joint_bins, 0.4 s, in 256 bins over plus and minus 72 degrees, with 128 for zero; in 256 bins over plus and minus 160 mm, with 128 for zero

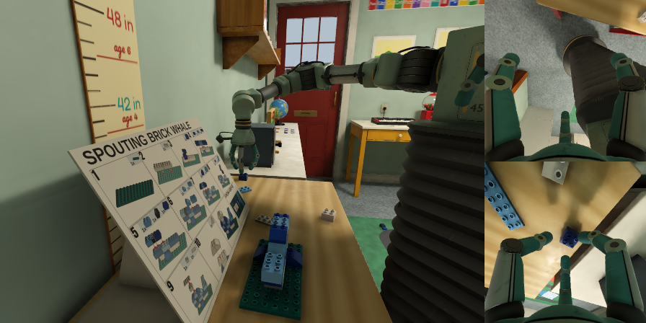R joints 101 81 -121 82 -109 82 -78, 391 -604 52, 0 0 -100, -59 -81 0, 46, tips 0 -31 146, 27 16 147, -27 16 146. L joints 106 31 -71 124 -110 130 -33, 345 114 325, 0 0 -100, 10 -100 0, 142, tips 0 82 147, 71 -41 147, -71 -41 147. Torso joints 321. Base. Camera 806 230 334, -43 -86 -27, -90 44 0

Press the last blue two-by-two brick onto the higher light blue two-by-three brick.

124 127 128 126 131 122 130 82 128 128 128 128 128 128 128 128 128 128 128 128 128 128 128 128 255 128 128 128 128 128 128 128 128 128 128 128 128 128
